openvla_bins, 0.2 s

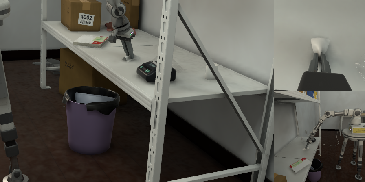R -28 -151 1780, 22 71 67, 83 23 -51, 7. Camera 878, 8 -94 -32

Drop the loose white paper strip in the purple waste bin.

127 123 126 129 128 128 13
